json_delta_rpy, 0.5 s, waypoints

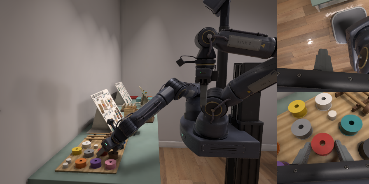R 585 173 24, 62 -34 -70, -48 -87 -1, 57. L 153 364 322, 0 0 -100, -34 -94 0, 0. Base. Camera 325 1040 444, 9 -99 -13, -100 -9 0

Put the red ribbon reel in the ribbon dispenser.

{"right": {"position": {"x": 0.0, "y": 0.7, "z": 0.3}, "rotation": {"roll": -0.1, "pitch": 0.1, "yaw": 0.0}, "grip": 0.35}, "base": {"forward": 0.1, "left": 0.0, "turn_left": 0.0}}
